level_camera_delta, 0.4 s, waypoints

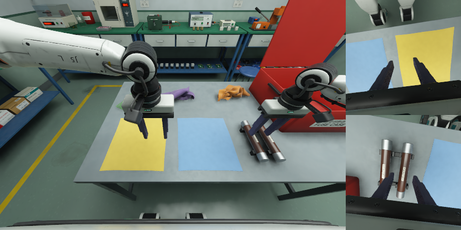R 373 417 275, 0 100 0, -100 0 0, 57. L -62 356 226, 0 100 0, -100 0 0, 59. Base. Head 0 48. Camera 1300, 0 74 67, 100 0 0

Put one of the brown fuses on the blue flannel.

R500554498 L466532466500500500477 B500500500
